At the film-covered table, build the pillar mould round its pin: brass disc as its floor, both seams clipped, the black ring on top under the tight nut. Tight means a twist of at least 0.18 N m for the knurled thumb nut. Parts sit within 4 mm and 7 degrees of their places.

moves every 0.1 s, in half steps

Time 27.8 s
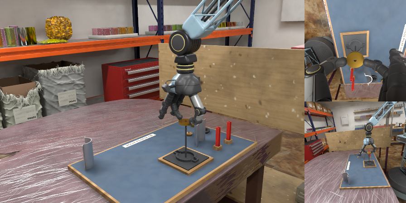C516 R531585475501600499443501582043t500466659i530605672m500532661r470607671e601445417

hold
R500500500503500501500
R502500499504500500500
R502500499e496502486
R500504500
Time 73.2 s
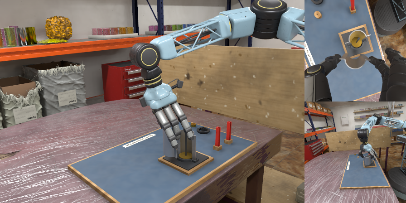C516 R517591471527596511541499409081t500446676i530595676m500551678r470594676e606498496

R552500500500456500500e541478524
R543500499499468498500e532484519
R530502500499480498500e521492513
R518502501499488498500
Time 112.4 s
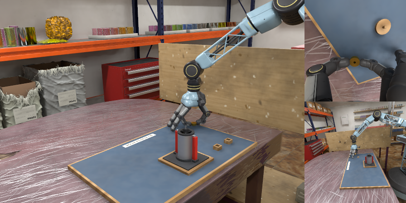C516 R552622558500600500403500478023t500474657i530614665m500520659r470613667e635488511

R496442486501476497500i500492505m500493498r500493505
R491430469501462497500t500505498i500492505r500496502
R488424451500448500500i500494504m500492497
R485426433500436500500i500494504m500491496r500499500
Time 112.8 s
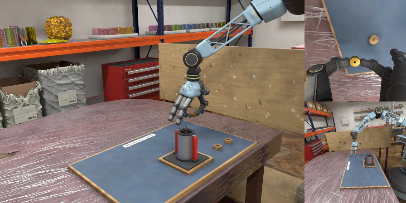C516 R550607550500600501415501448022t500475657i530605671m500521660r470607670e638479507

R482434421499426498500t500505498i500493504r500494503e522460484
R477444414499420498500i500493504r500493504e518470490
R478454416497420499500i500493504m500491496r500493504
R480462415497420499500r500495503
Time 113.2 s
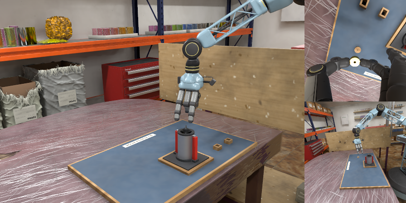C516 R545595532500600501459501409022t500475657i530597675m500521660r470600674e642471504

R479468413499422498500
R480470415500422500500
R479474413498420501500e504498498
R479478413497420499500e501504502
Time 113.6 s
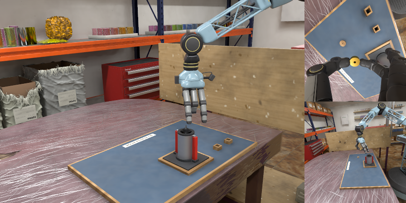C516 R540589513499600501518501402022t500475657i530595676m500521660r470598676e643467502

R477480410499420498500e494504500
R475482404500422500500
R475486400500424500500
R477490403497432499500
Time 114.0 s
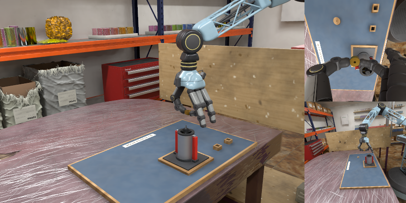C516 R535585493499600501569501428022t500475657i530595676m500521660r470598676e640468501

R479492409497442499500
R482498425498456501500e477512497
R486504441500470500500e480512498
R490508461500482500500
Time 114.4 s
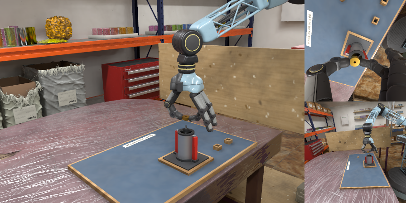C516 R531586478499600501587501452022t500475657i530595676m500521660r470598676e635470500

R494508476498490501500t500504499i500499500m500492497
R498506486498494501500t500502500i500500499m500495498r500501499
R500506494i500505498r500503498
R499504498500498500500i500508497r500504497
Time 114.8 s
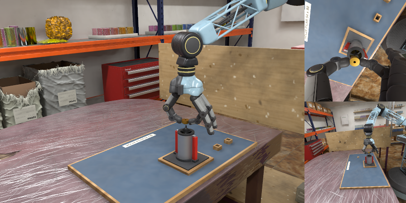C516 R531587475499600500589501455023t500474658i530598675m500521660r470599675e634471500

Ri500507497r500505497
Ri500504497
hold
hold
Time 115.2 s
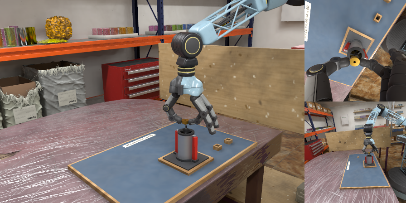C516 R531587475499600500590501456023t500474658i530603672m500521660r470603672e634471500

Ri500502499r500502499
R502500495
R503502492
R502506495
R500508500
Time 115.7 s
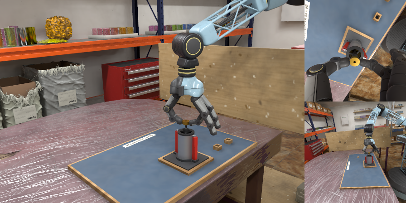C516 R531588474499600500590501456023t500474658i530605671m500521660r470604672e633471500

R501510502
R500510500
R500508500
R500508500
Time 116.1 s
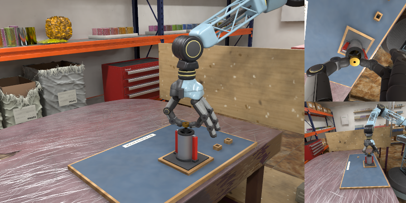C516 R531590474499600500590501456023t500474658i530605671m500521660r470604672e633472500

R501510502
R500508500
R500498500
R500498500t500503499i500499501r500499501
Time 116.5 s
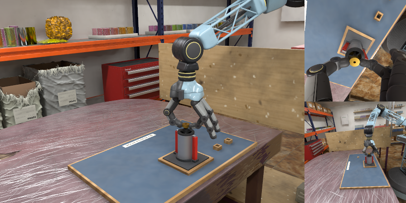C516 R531591474499600500590501456023t500474658i530605671m500520660r470604671e632472500

Ri500497502r500498501
Rr500497502
Ri500497501
hold
R500500500500502500500r500499500
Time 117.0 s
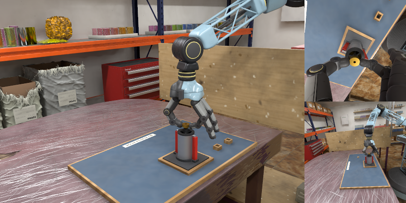C516 R531591474499600500590501456023t500474658i530601673m500520660r470602673e632472500

R500500500500530500500
R498500501500566500500
R497500499500586500500t500504498i500499501m500494497r500498501
R498500501500588500500t500505498i500497502m500492497r500496502e487470469
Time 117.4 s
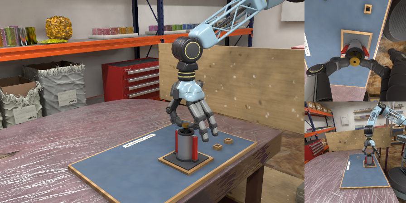C516 R531591474499600501565501424023t500474658i530601673m500520660r470601673e630467495

R499500503500588500500t500506498i500496502m500492497
R500500500500590500500t500507497i500496502m500491496r500496502
R500500500500592500500m500490495
R501500502500592500500i500498501e487474464
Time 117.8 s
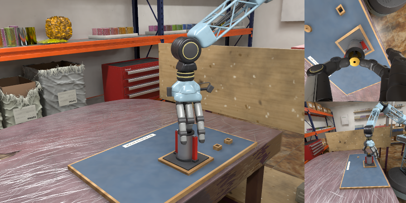C516 R530591475500600501502501400022t500475658i530596675m500520659r470596676e627461488

R501500502500594500500i500498501r500498501
R503498501500594500500m500490496
R502498499500594500500
R502500499500594500500e487478464
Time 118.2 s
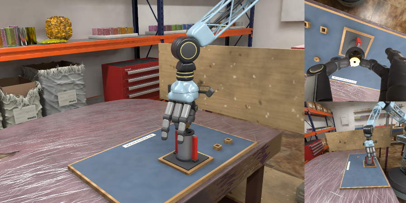C516 R530591475500600501437501422022t500475658i530595676m500520660r470595676e624455479

R503500501500596500500
R502500499500596500500
R504500498500596500500
R504498498500596500500
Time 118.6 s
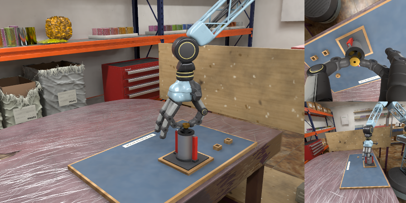C516 R530591476501600500401501484021t500475658i530595676m500520660r470595676e621451471

R504500498500596500500
R501500497500596500500e486486462
R503500497500598500500
R501500497500598500500
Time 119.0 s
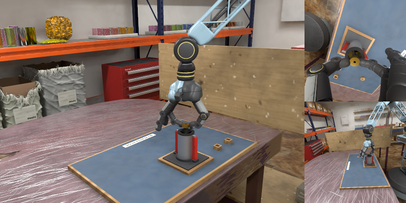C516 R531591476500600499416501554021t500475658i530595676m500520660r470595676e618447463

R500500496500598500500
R500500496500598500500
R500500496500600500500e483490459
R500500496500600500500
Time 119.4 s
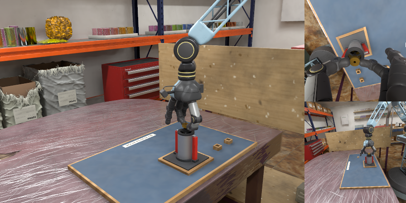C516 R532591476500600499475501597022t500475658i530595676m500520660r470595676e615445453

R500500496500600500500
R498500496500602500500
R498500496499602498500
R498500496499598498500e483498459
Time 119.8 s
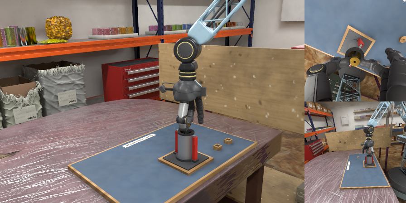C516 R532591475499600499549501587021t500475658i530595676m500520660r470595676e611443444

R497500497502596499500m500491496
R497500497502596499500t500503499m500496498
R497500499500596500500t500499500m500499500
R497500499500596500500m500501500e484502461
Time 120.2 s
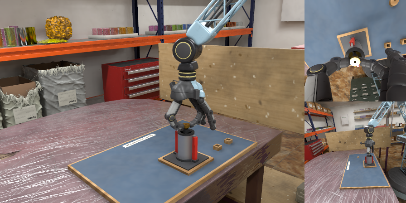C516 R531591474499600500594501533023t500475658i530595676m500521660r470595676e607443435

R499500498500596500500t500499500
R499502498500588500500t500499500
R500502500499524498500t500498500m500501500
R503500501501448497500t500495500i500505497m500505499r500505497
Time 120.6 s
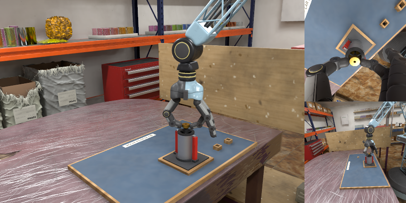C516 R531591474499600500598501483026t500473658i530595676m500522660r470595676e604444429

R503500503500408500500i500516491m500506500r500517491
R503502501500400500500t500498500i500520488r500517491
R501502502500402500500t500501500i500519488m500501500r500516490e520498548
R499502503500402500500t500501500i500514490r500512491
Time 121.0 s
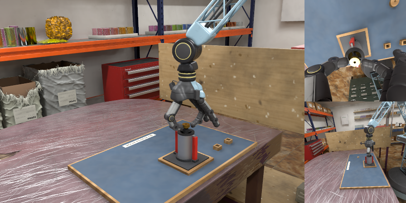C516 R532592475500600500586500551034t500470658i530614665m500527660r470612667e608443437

R502500504498402501500i500509493r500511491
R501502502498404501500i500506495r500508493
R501502502500404500500
R499502503500402500500
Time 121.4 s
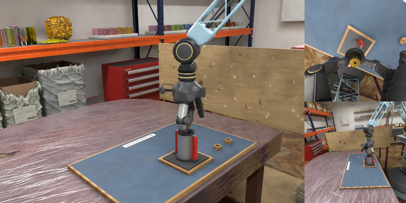C516 R532592475500600500530500596033t500470658i530624658m500527660r470623658e611444446

R498500501500402500500r500501499e518508549
R499500503498404501500
R501500502498404501500
R500500500500404500500
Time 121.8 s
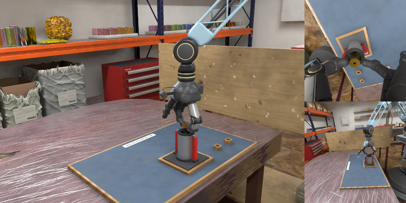C516 R531592476500600499458501591033t500470658i530624657m500527660r470624657e615446456

R498500501500404500500
R498500501499404498500
R498502501499402498500
R497500499500402500500e517516545
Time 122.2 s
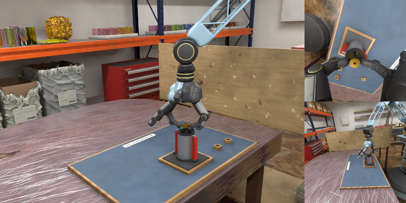C516 R531592476501600500408501539033t500470658i530624657m500527660r470624657e618448464

R499500498500404500500
R500500500500404500500
R499500498500404500500
R499500498500404500500
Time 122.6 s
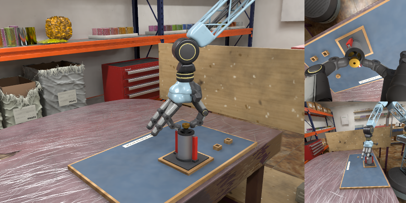C516 R530592475501600501406501467033t500470658i530624657m500527660r470624657e621452473

R500500500499402498500e518526547
R499500498499402498500
R499502498500404500500
R500500496498406501500
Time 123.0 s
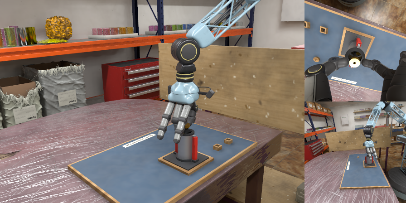C516 R530592475500600501452501412033t500470658i530624657m500527660r470624657e625457482

R501500497499408498500e516528543
R503500501500408500500
R502502499500408500500t500501500m500499500
R501500497500408500500t500505500m500495500
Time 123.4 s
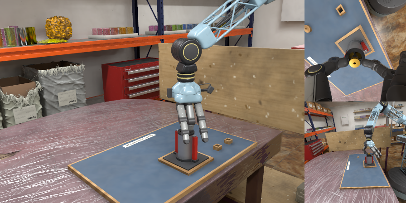C516 R531592475500600501520501402033t500471658i530624657m500527660r470624657e628463491

R502500499500410500500e516534537
R502500499500410500500t500504500m500495500
R502500499500410500500t500498500m500495500
R501500497500412500500t500499500m500499500
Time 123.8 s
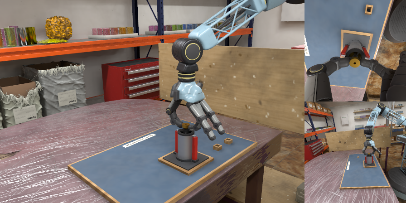C516 R531592474499600501578501437025t500473658i530624657m500522660r470624657e631470498

R502502499500438500500t500502498i500498502m500497498r500498502e508528525
R501500502500474500500t500505497i500493506m500493496r500494505
R500500500t500507497m500491496r500493506
Ri500492506r500492506
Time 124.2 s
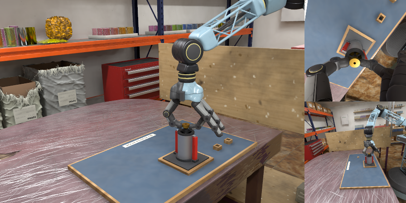C516 R531592474499600500592501462023t500474657i530619662m500520659r470620661e632474501

R500498500500502500500t500507498i500492506m500490496r500492506
R500498500500526500500i500492506r500492506
R500500500500562500500i500492505r500492505
R500500500500582500500i500492505r500492505
